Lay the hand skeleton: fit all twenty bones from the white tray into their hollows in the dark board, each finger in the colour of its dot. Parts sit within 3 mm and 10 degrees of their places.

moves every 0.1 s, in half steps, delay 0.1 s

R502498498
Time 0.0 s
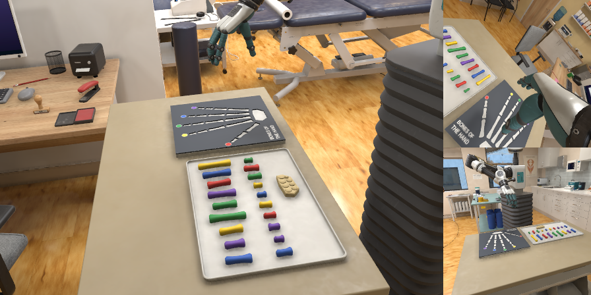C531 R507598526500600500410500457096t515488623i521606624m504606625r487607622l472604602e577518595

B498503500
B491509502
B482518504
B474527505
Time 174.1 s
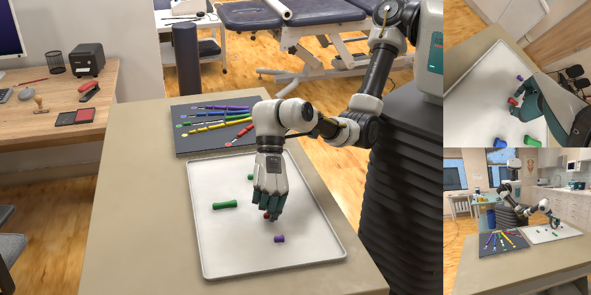C531 R523659432483598498509500400011t515528624i515565625m506543574r490540566l479539560e588642493

hold
hold
hold
R502500500500502500500t500504500i500496500
R500504500
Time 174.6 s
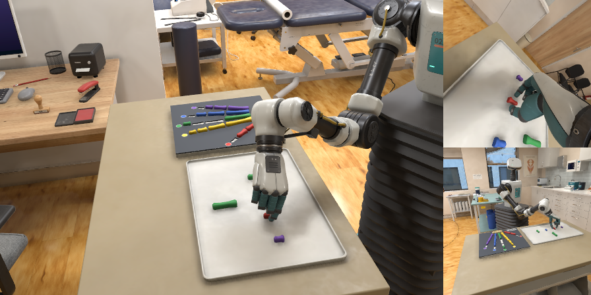C531 R522659432483598498509500400011t515528624i515565625m506543574r490540566l479539560e587641493

R500504498500502502500t500504500i500496500
Rt500503500i501496500
Rt500503500i501496500
Rt499503500i500496500
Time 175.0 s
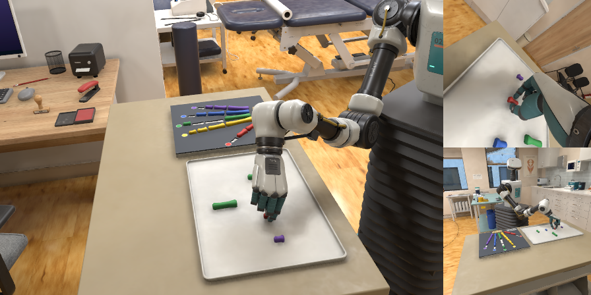C531 R522660432482598498508500400003t515533624i516560625m506543574r490540566l479539560e588642493

Rt500503500i500496500
Rt500504500i500495500
Rt500502499i500498499
R502498500t501506498i501494497m500500498r500500499l500500498
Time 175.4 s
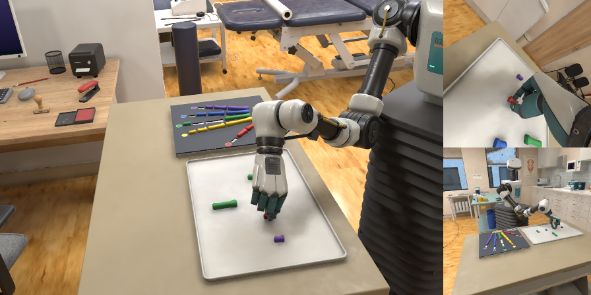C531 R522659432482598498508500400000t515535625i516557626m506543574r490540566l479539560e588642493

Rt501510497i502490496m501500497r500500497
R502492500t501511496l501500497
R502484500m500500497r500500497
R499470504t501510497i501490497m500500497r500500497l501501497
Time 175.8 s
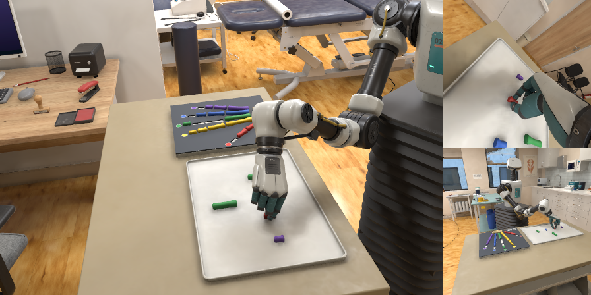C531 R522659432482598499508500400000t515537624i516556625m507543571r490540563l479539557e588642493

R494458513500496500500i501489496m500500497r500500497
R483454532502492500500m500500497r500500497l500500498
R470454556502486500500i502490496m500500497r500500497l500500498
R458464580504480501500
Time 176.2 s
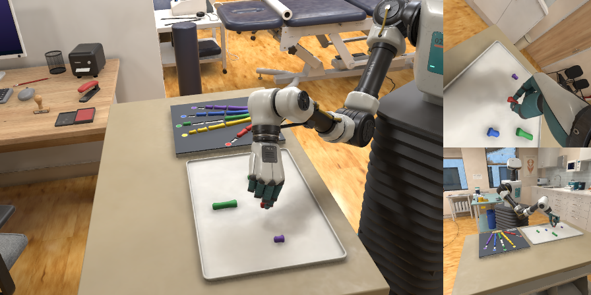C531 R520652435482598499511501401000t515536624i516555625m506544568r491540560l479540554e584640494

R453478602504474501500m500500497r500501498l500501498
R450490617504470499500
R455494626502470498500
R460496629502470498500i501491497m500501498r499501499l500501499
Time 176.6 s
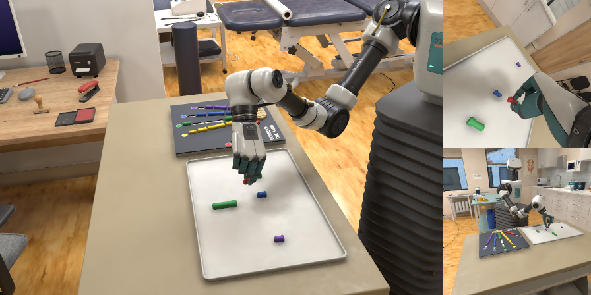C531 R510649455482598498528503404000t515536624i517555625m507544564r491541557l479541552e571640509

R468496629500470500500
R474496630500468500500
R480496631500468500500r500502499
R488498634500468498500
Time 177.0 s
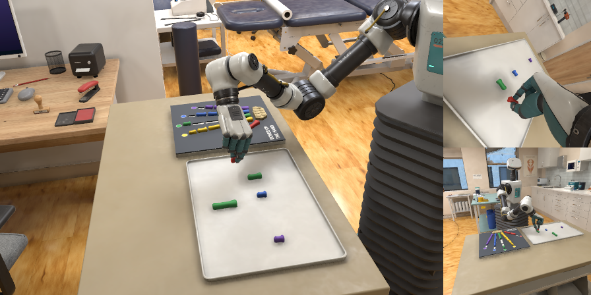C531 R504649480482598494547504412000t515536624i516556625m507545563r490541556l478542551e560637534

R494498633498468498500
R501500626496468497500
R507502615496470497500
R510510595496474497500
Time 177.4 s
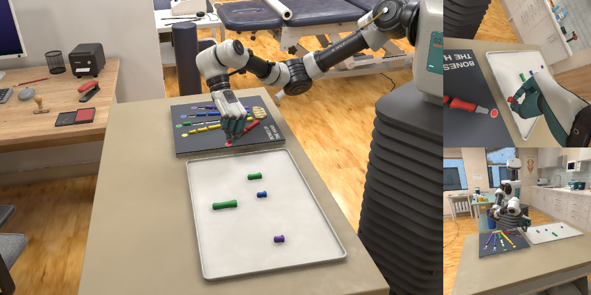C531 R502649505485598490565502424000t515536624i516556625m507545563r490543556l478542551e556629560

R510516571498480498500
R509522542498486498500
R507522519
R505516505
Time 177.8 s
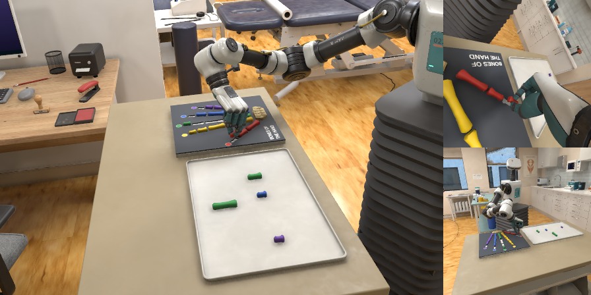C531 R504653517488598486574500432000t515536624i516556625m507545563r490543556l478542551e557623573

hold
R502500498
hold
hold
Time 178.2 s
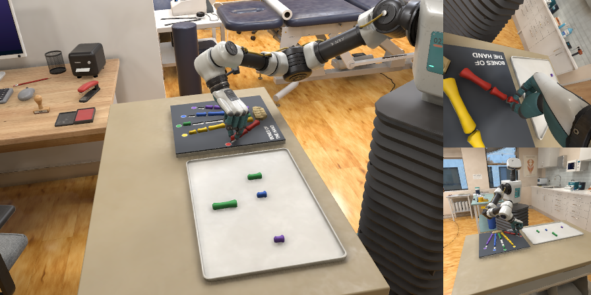C531 R504655517488598486574500433000t515536624i516556625m507545563r490543556l478542551e558623574

R502500500500502500500
R500502500
R500504500
R502504498
hold
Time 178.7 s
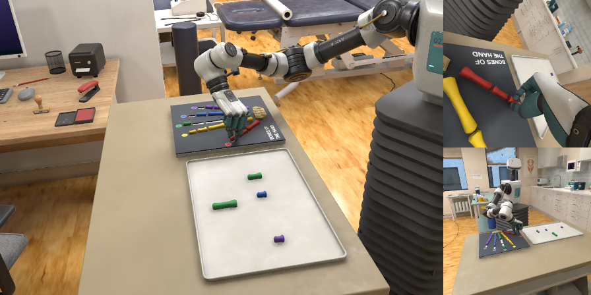C531 R504656518488598486573499432000t515536624i516556625m507545563r490543556l478542551e558624573

hold
hold
Rt501506498i501495498
Rt500499500i500499500
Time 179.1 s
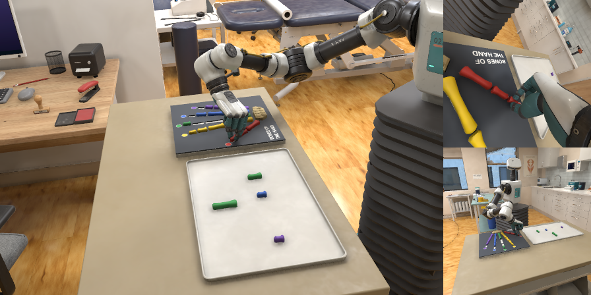C531 R504656517488598486573500432000t515536624i516555625m507545563r490543556l478542551e558624573

Rt500498500i500502500
Rt500496500i499505500
Rt500493500i499509500m500500502r500499502l500499501
Rt501492500i499511500m500497504r500497503l500500503
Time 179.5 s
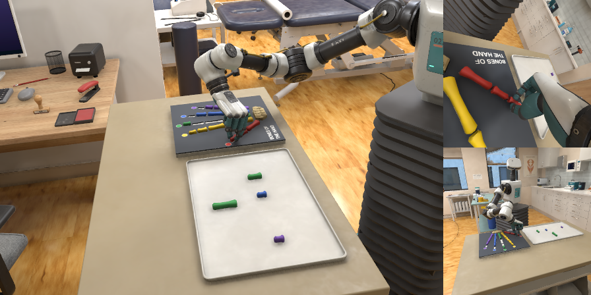C531 R504657517488598486573500432005t515532624i516559625m507545563r490543556l478541551e558624573

Rt501493500i499510500m500500505r500498506l500499503
Rt501495500i499507500m500500504r500499504l501498506
R502490500t500499500m500500508r500500507l501498506
R502480500t500506500i500496500m500500506r500500504l501499504
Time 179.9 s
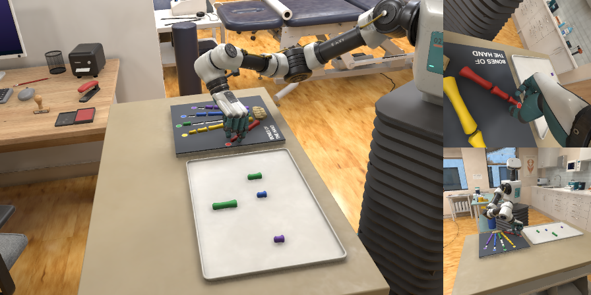C531 R504657517488598486573500432015t515526624i515569625m507544568r490540562l479540557e558624573

R504470490500506500500t501511499i502490499m499500500r500501499l500500499
R511466471502516498500t501511498i502489498m500500497r500500497l501500497
R518468442505532495500t500497501i500500501m500500502r500500502l500500501
R525478411508546491500m500500502r500500502l500500502
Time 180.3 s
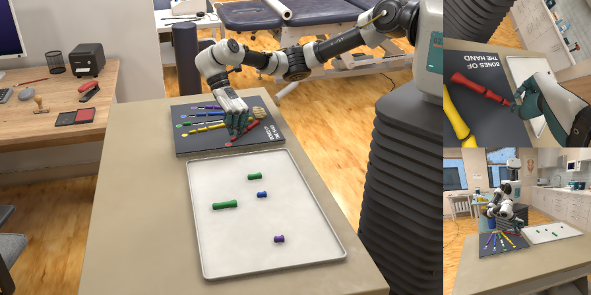C531 R505652514488599488569500427000t516536623i517560624m506543570r490541563l479539557e558623573

R531488386508556487500m500500502r500500502
R537494366509560485500m500500501r500500501l500500501
R537496362506558487500
R538500369504550488500
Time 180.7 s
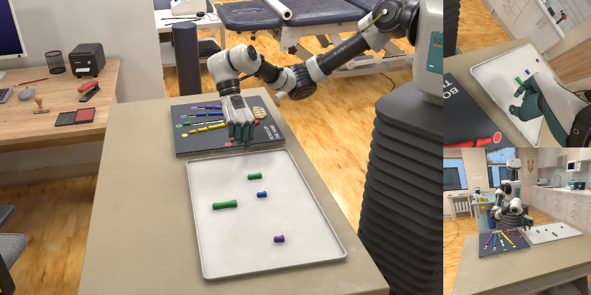C531 R510650493494600497538500408010t515529625i516565626m507543573r490540565l479539559e559633560

R532508392501540492500
R526520417501528494500
R514526452501516496500
R508528479
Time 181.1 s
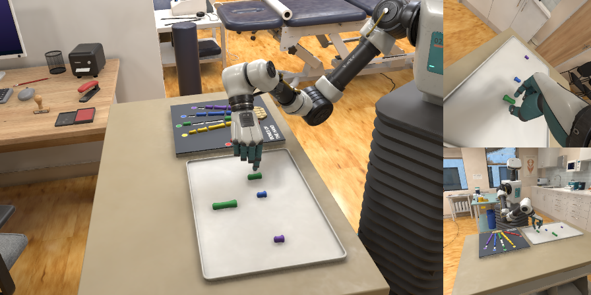C531 R516653473500600500515500401010t515529625i516565626m507543574r490540566l479539560e566643536

R503526494
R502520500
R502512498
hold
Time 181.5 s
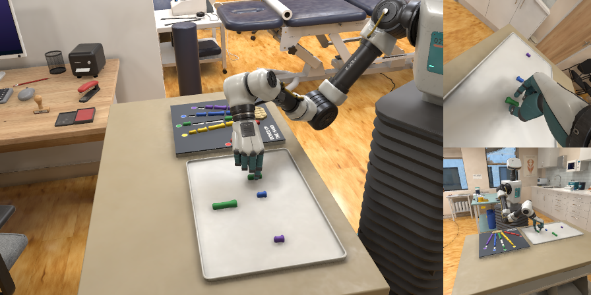C531 R516658472500600500513500401010t515529625i516565626m507543574r490540566l479539560e569646533

hold
hold
R502500500502502502500t500506500i500494500
R502504500
R502504498t500506500i501493500
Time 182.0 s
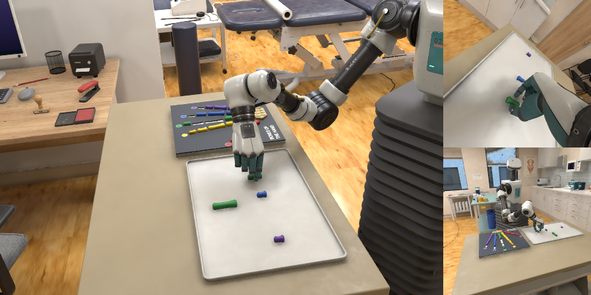C531 R516659471500600500513500401009t515530625i515564626m507543574r490540566l479539560e570646533

Rt500506500i501493500
Rt500505500i501494500
Rt500504498i500495498
R502498500t500508496i501492496m500500498r500500498l500500498
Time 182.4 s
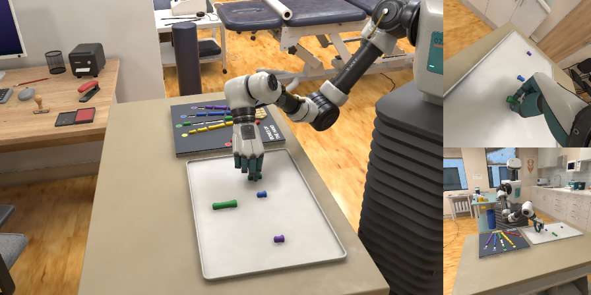C531 R516660471499600500512500401000t515535625i516558627m507543574r490540566l479539560e570646532

Rt501512495i502488495m500500497r500500497l501500497
Rm500500497
R502492500m500500497r500500497l501501497
R502484500m500500497r500500497
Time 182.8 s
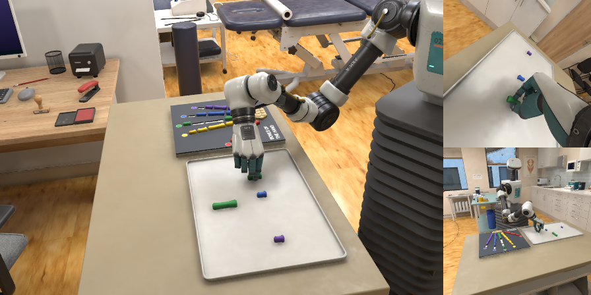C531 R516660471499600500512500401000t515536624i516557626m507543571r490540563l479539557e570646532

R499470504m500500497l500500498
R495456515m500500497r500500497l500500498
R482450537
R466454567500502500500m500500497r500501497l500501498
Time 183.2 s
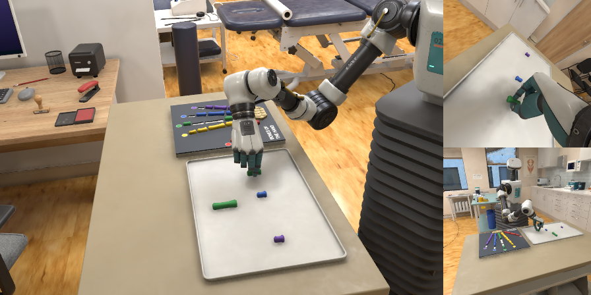C531 R515656472499600500512500401000t515536624i516557626m507543568r490540560l479540554e568645533

R452466595
R442482616
R434492625m500501498r499501499l500501499
R434496627
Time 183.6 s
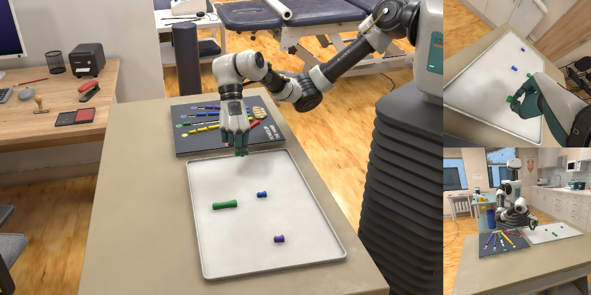C531 R507649489499600500511501401000t515536624i516557626m507544565r491541557l479541552e560636552

R434496627
R434494629r500501499l500501499
R432494628
R434496627
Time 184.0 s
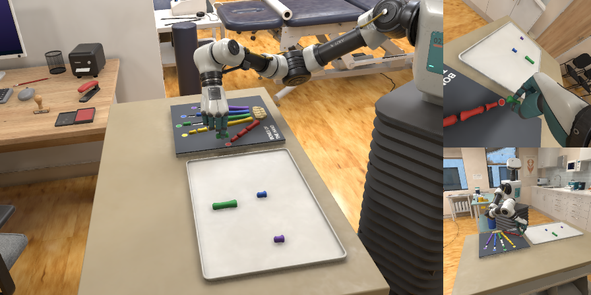C531 R493649513500600500512500401000t515536624i516557626m507545563r490542556l478542551e556623570

R437498623
R440500616
R452506593
R466516569
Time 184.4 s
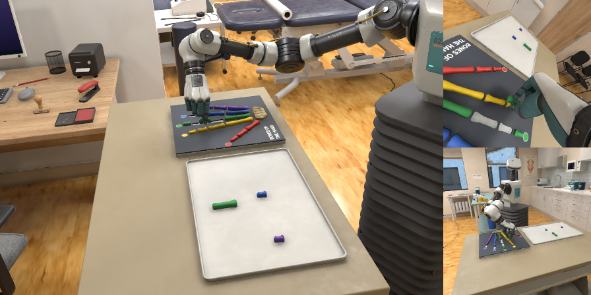C531 R480649537500600499511499401000t515536624i516557626m507545563r490543556l478542551e552614572

R483522542
R495524517
R503516505
hold
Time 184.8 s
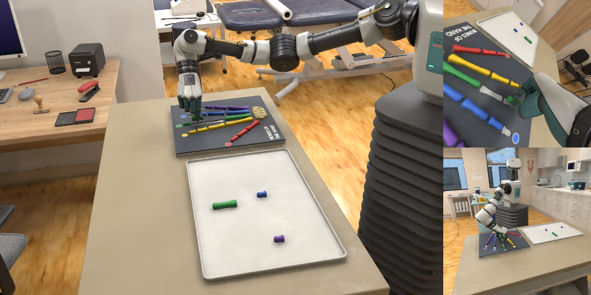C531 R475654547500600499511499401000t515536624i516557626m507545563r490543556l478542551e548611567

R504498499
hold
hold
hold
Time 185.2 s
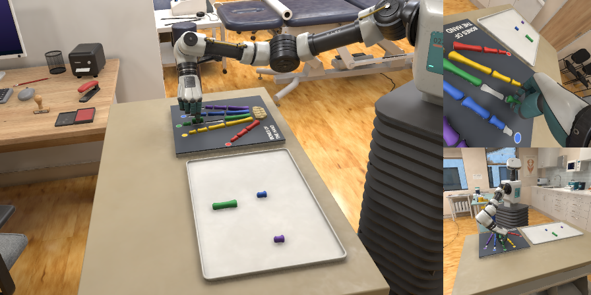C531 R475655547500600500512500401000t515536624i516557626m507545563r490543556l478542551e548611567

hold
R506496499
R509496497
hold
hold
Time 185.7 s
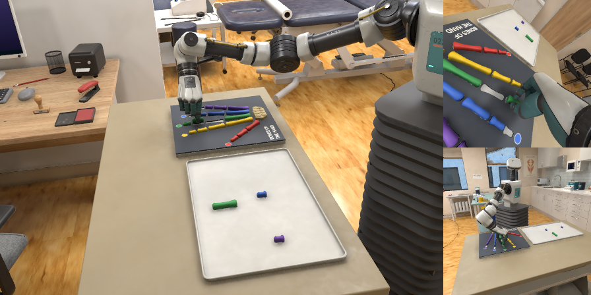C531 R475655547500600500512500401000t515536624i516557626m507545563r490543556l478542551e548611567

hold
R506498501500502500500t503511497
R506502501500504500500
R506504503
R504502501
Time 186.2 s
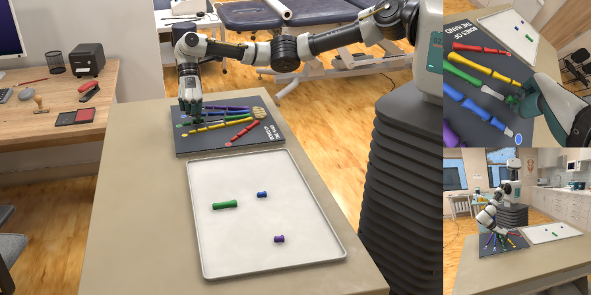C531 R475656547500600500510500401000t516536624i516557626m507545563r490543556l478542551e549612568

hold
Rt500511497
hold
hold
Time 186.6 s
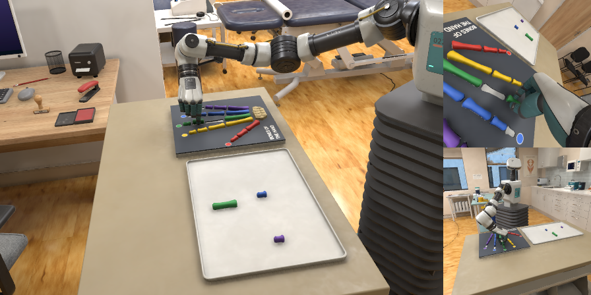C531 R475656547500600500510500400000t517536624i516557626m507545563r490543556l478542551e549612568

R504496501500490502500
R502494500500482500500
R502496498500484500500
R505498497
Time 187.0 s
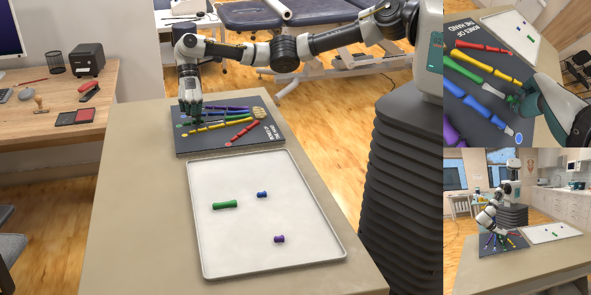C531 R475656547499600500515500401000t516536624i516557626m507545563r490543556l478542551e547611565

hold
hold
R506492501
R506488499
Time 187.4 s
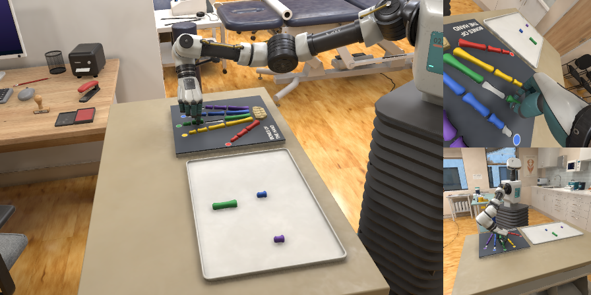C531 R475656547500600500518500402000t516536625i516557626m507545563r490543556l478542551e546609562

hold
R506492499
hold
hold
R506496499500502500500
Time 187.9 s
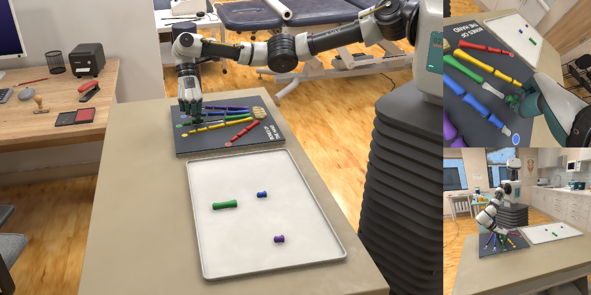C531 R475655547500600500518500402000t516536625i516557626m507545563r490543556l478542551e546609563

R508498499500504500500
R508502499
R506502499
hold
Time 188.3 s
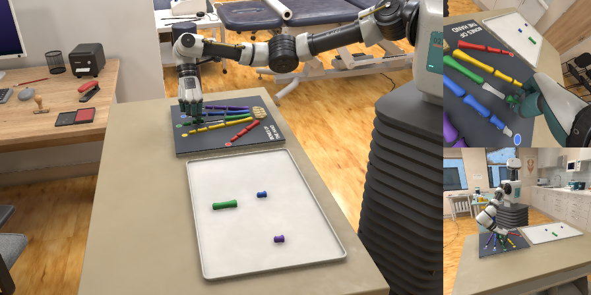C531 R475656547500600500517500401000t516536625i516557626m507545563r490543556l478542551e547610564

hold
hold
Rt500509497i501491497
Rt500503499i500497499
Rt500499500i500501500
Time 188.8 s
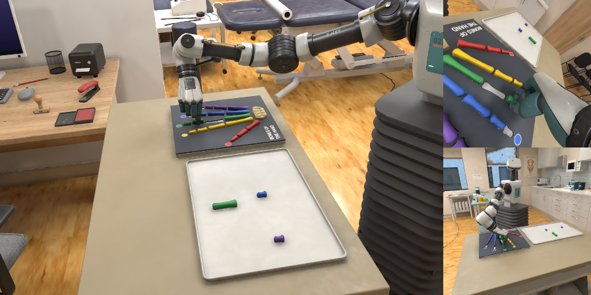C531 R475656547500600500517500401000t516535625i516557626m507545563r490543556l478542551e547610564

Rt500497500i500503500
Rt500495500i499505500
Rt500493500i499509500m500500502r500500503l501498503
Rt500496500i499509500m500499507r500499504l501497504
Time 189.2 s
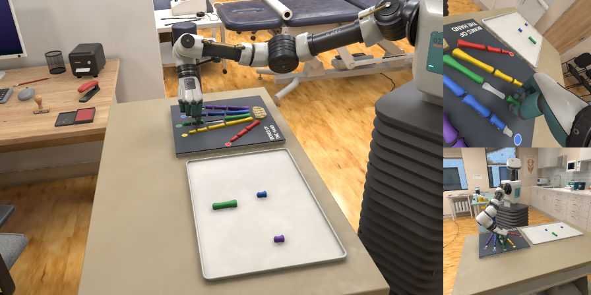C531 R475656547500600500517500401008t516530625i515562625m507545564r490543557l478542552e547610564

Ri499508500m500499505r500498507l500499503
Rr500499504l500499502
Rm500499504r500501503l500500502
R506494501t499500500i500500499r500500502
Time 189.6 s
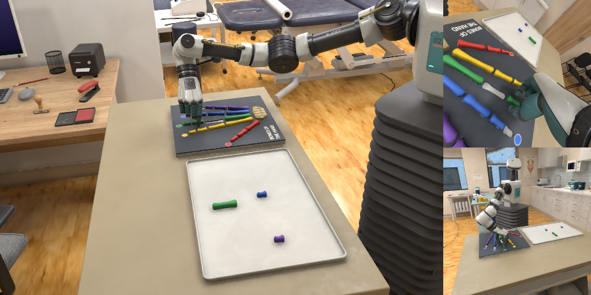C531 R475656547500600500517500401013t516528625i515569625m507543569r490541563l478540555e547610564

R506484501t500504499i501497499m499500504r500499503l501499504
R507474497t500508498i501492499m499501500r500499501l501500502
R509466481t501512497i502488498m500500497r500500497l500501498
R513466462500502500500t500498501i500502501m500501502r500500501l500500501
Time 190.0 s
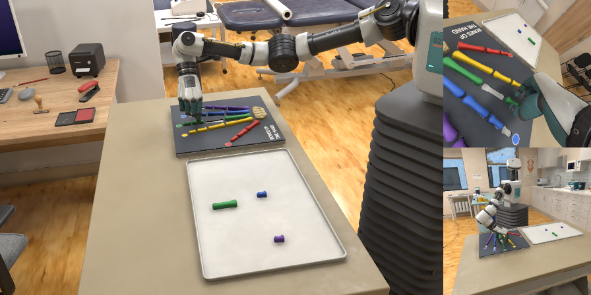C531 R475654547500600500517500401005t516533623i516564624m506543572r490540565l479539558e547610564

R519474434t499493501i499503501m500500502
R523482411r500500502
R527490389500502500500m500500501r500500501
R529494375
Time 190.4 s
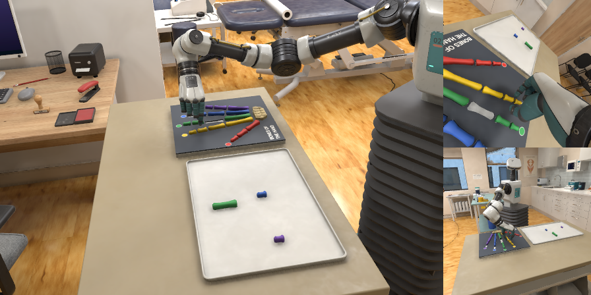C531 R478650534500600500516500401010t515529624i515565625m506543573r490540566l479539559e549614565

R530496369
R530496367498502500500
R530496367
R531496365500504500500
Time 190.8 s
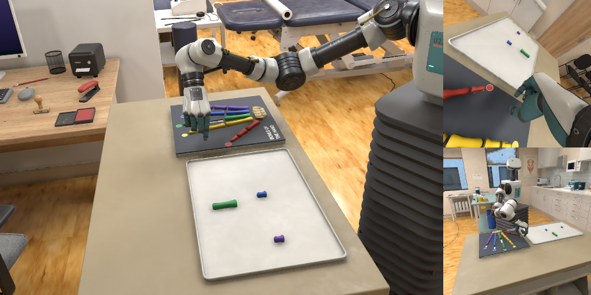C531 R483650509500600500514500401011t515529624i515565625m506543574r490540566l479539559e550622555

R530496369
R530496367500502502500
R530498369500502502500
R530496367
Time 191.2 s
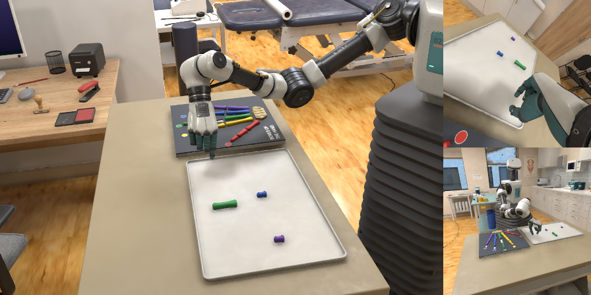C531 R488650483500600500513500401011t515528624i515565625m506543574r490540566l479539559e552627536

R530496367500502500500
R530498369500502500500
R526500381
R524504394500502502500
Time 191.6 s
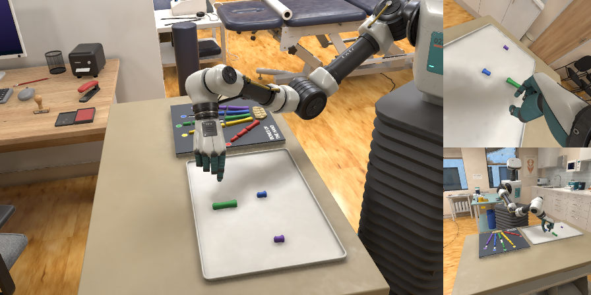C531 R493650458500600501511500401011t515528624i515565625m506543574r490540566l479539559e556627515

R519514420
R516522442
R509528471
R504524488
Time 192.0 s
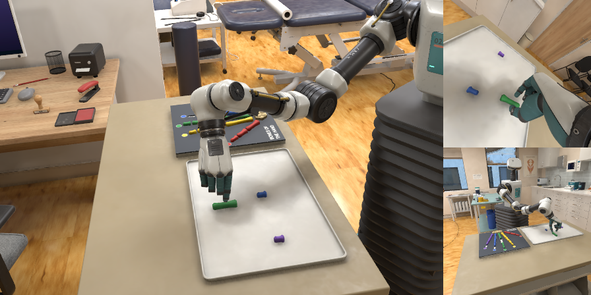C531 R496654443500600501511501401011t515528624i515565625m506543574r490540566l479539559e559623502

R502522500
R504516501
R504510501
hold
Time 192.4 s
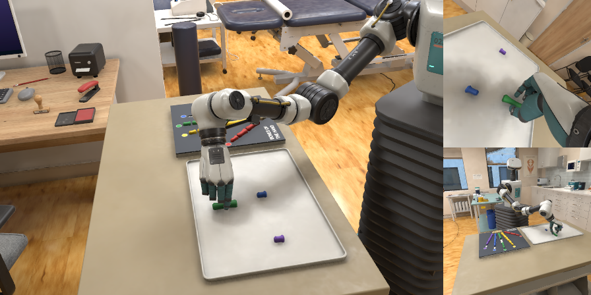C531 R497658443500600500511501401011t515528624i515565625m506543574r490540566l479539559e560624502

hold
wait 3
R502496502
hold
hold
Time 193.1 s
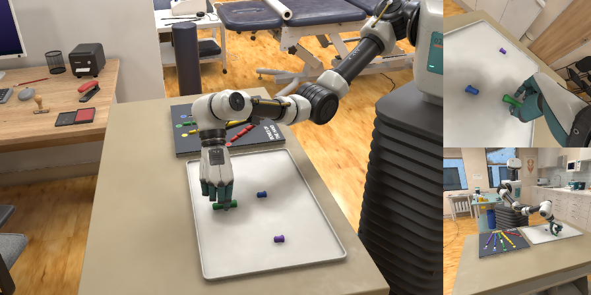C531 R496659443500600500511500401011t515528624i515565625m506543574r490540566l479539559e560624502

R502496500
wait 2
R500500498500502500500t500504500i500496500
R498502498
R500502498i500496500
Rt500503500i500496500
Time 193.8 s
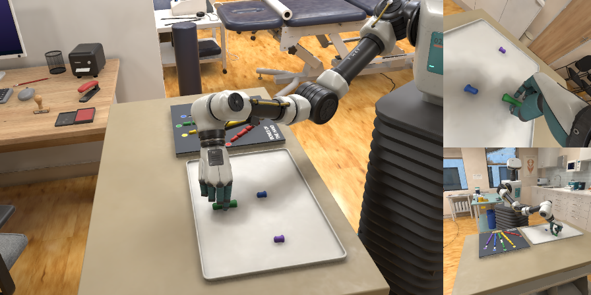C531 R496659443500600500510500400006t515531624i515562625m506543574r490540566l479539559e560624502

Ri500496500
Rt500503500i500496500
Rt500503500i501495500
Rt500501500i500498499
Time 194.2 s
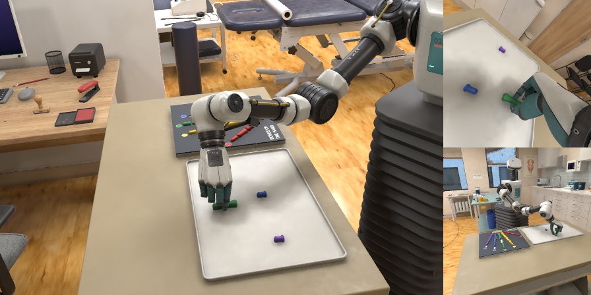C531 R496659443500600500510500400002t515534624i516559626m506543574r490540566l479539559e560624502

Rt501505498i501494497m500500499r500500498l500500499
Rt501510497i501490496m500500497r500500497l501500497
Rt501511497r500500497
R502492500m500500497r500500497l501501497
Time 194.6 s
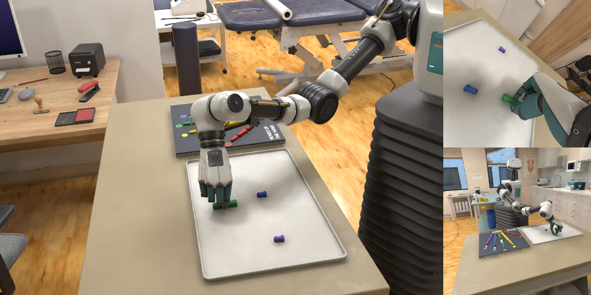C531 R496660443500600500510500400001t515534624i516557625m506543573r490540564l479539558e560624502

R502484500t501510497i502491497m500500497r500500497
R503470507m500500497r500500497l500500498
R503458517m500500497r500500497l500500498
R499452540
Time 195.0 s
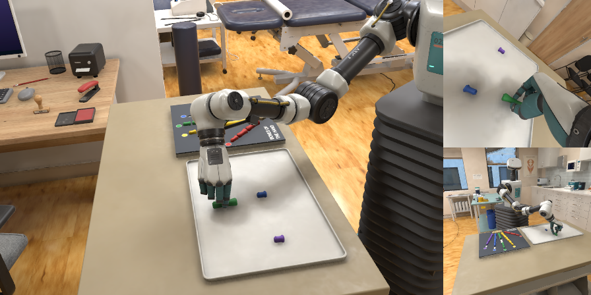C531 R496657443500600500510500400000t515535624i517557625m506544569r490540561l479540555e560624502

R499456569m500500497r500501497l500501498
R496466597
R494480619m500500497l500501498
R494490633r499501499
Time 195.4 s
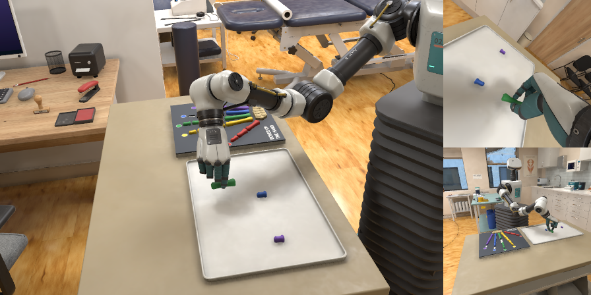C531 R495650455499600500510500400000t515535624i517557625m506544566r490541558l479541552e558627510

R493496639
R493496637t502510497m500501498r500501499l500501499
R493496637
R494496635
